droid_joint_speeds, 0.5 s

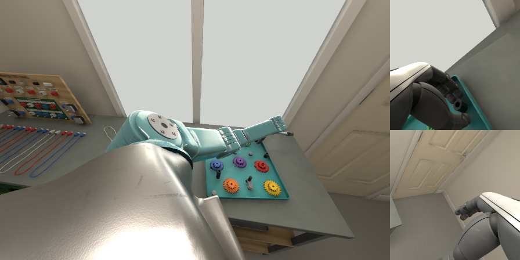R joints 120 26 -61 98 80 -114 66, 459 -111 506, 0 0 -100, 100 0 0, 96, tips 15 -12 123, 21 106 124, 4 106 125. L joints 53 21 -13 46 -10 -76 68, 616 471 23, 0 0 -100, -35 -94 0, 28, tips 15 -25 125, 24 -68 125, 6 -69 125. Torso joints 314. Base. Head 71 42. Camera 93 79 577, 24 71 -66, 95 -32 0

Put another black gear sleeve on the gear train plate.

[0.00, 0.00, 0.00, 0.00, 0.00, 0.00, 0.00, 0.00, 0.000, 0.000, 0.000, 0.000, 0.000, 0.000, 0.000, 0.000, 0.000, 0.01, -0.01, 0.00, -0.02, -0.01, 0.00, 0.02, 0.86, 0.000, -0.016, 0.000, 0.000, 0.014, 0.000, 0.000, 0.014, -0.001, 0.000, 0.000, 0.000, 0.000, 0.00, 0.00]
